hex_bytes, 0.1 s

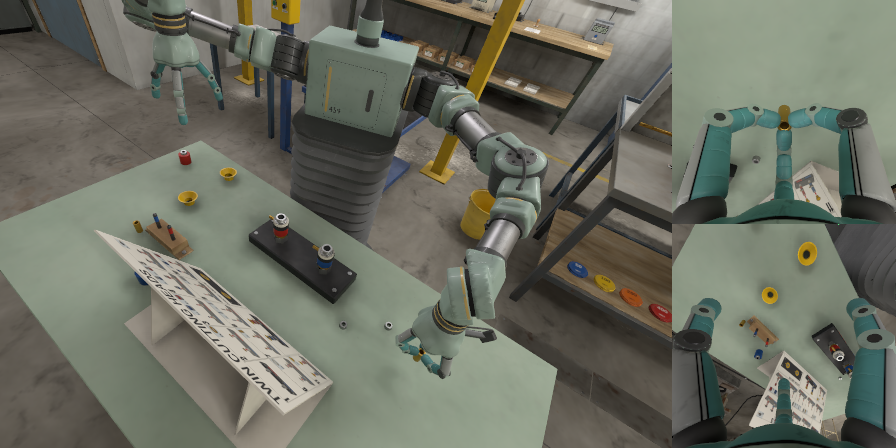R -310 374 733, 0 100 0, 96 0 -29, 142, tips 0 -82 147, 71 41 147, -71 41 147. L 260 624 263, -1 100 0, 41 0 -91, 11, tips 0 14 132, 11 -7 132, -11 -6 132. Base. Camera 685, 10 71 70, 99 -13 0

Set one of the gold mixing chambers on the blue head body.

800800800800800800000800800800800800800800800800800800800800800800FFF800800800800800800800800800800800800
